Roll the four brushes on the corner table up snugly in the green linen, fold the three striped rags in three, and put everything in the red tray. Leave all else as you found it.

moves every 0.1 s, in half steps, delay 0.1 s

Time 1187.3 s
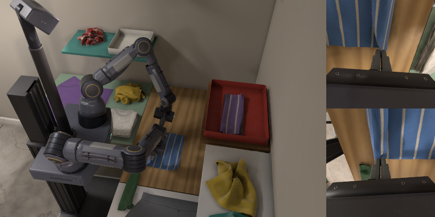C544 R472836497481598504596520480002e461743428 L484835556481598504404480520002e462714585

R515518493503500512500 L513518494503500512500
R515520493503500512500 L514520496503500512500
R513520494504500514500 L514520496505500511500
R510518497502500511500 L511516495503500510500
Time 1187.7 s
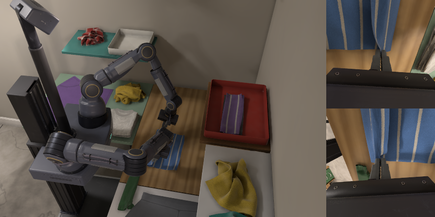C544 R475839496471596506594529480002e462749429 L487839555471596505406471520002e467722583

R507516496501500506500 L508516498502500508500
R505514497500500504500 L506514499501500506500
R506514494501500506500 L505514497503500505500
R504514495501500506500 L505512497503500505500
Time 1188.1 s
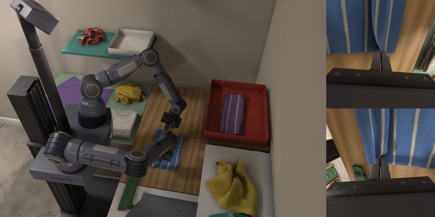C544 R477843496466594507592535481002e462754431 L490843555465593507409464519002e470728581

R502510496501500506500 L503510498500500504500
L500504500499500503500
R497500499
hold
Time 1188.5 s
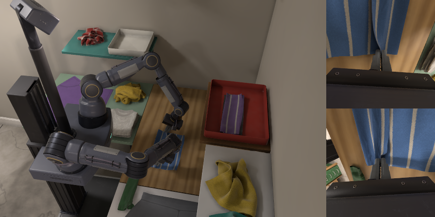C544 R478846495461592508590539481002e462757432 L491846555462592508410461519002e471732580

R499500498
R499500498500500500510 L500498500500500500508
R499498498499500498507 L500496500
R502494499501500497516 L502496499501500497516
R503494498501500497500 L502494499
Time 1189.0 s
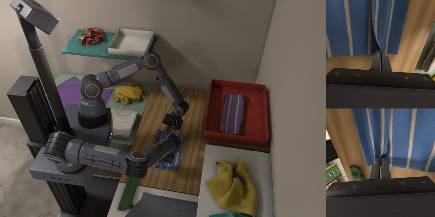C544 R479846495462592508590539481010e462757432 L491845555462592508410461519002e471732580

L501496497501500497500
R499496498499500498500
L499498498
R500498500500500496500 L502496499500500496500
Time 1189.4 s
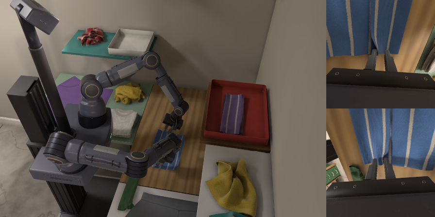C544 R479845495463593508591537481018e462756431 L492845554463593508409463519018e471731580

R503500498498500492500 L503496498498500492500
R508498498498500489500 L508498498497500490500
R511498495499500491500 L510498497498500492500
R516498495499500491500 L516498495499500491500
